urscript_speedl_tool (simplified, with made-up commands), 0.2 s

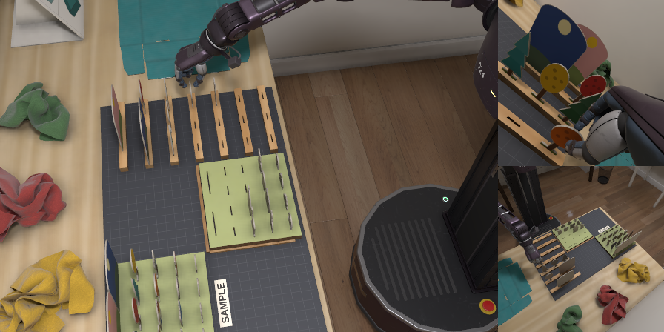R -138 1112 979, -7 100 -1, -99 -7 -15, 7, tips 13 25 105, 13 53 106, 5 37 63, -8 34 55, -18 33 50. Base. Camera 1206, 0 83 56, 100 0 0

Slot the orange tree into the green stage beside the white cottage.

speedl(in_tool([-0.001, -0.001, 0.039, 0.00, 0.00, 0.00]), a=5)
rq_move(233)
set_thumb([0.000, 0.000, 0.000])
set_index([0.000, 0.000, 0.000])
set_middle([0.000, 0.000, 0.000])
set_ring([0.000, 0.000, 0.000])
set_little([0.000, 0.000, 0.000])
set_base([0.000, 0.000, 0.00])
